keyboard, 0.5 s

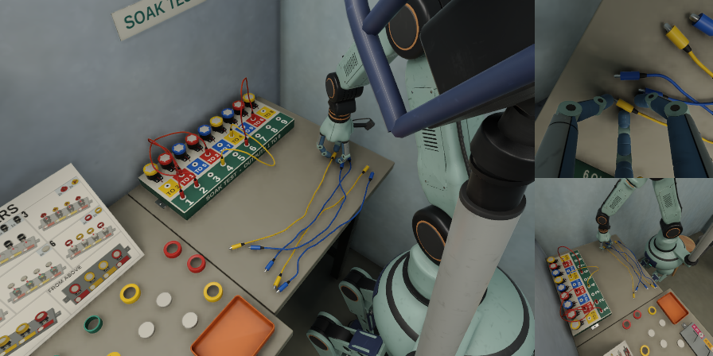R 181 766 749, 1 100 3, -50 4 -87, 26, tips 0 -26 147, 22 13 146, -10 6 146. Base. Camera 781, -2 76 65, 100 3 0

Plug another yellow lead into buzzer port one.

> r1 s2 i7 l4 x2 thumb 0 2 0
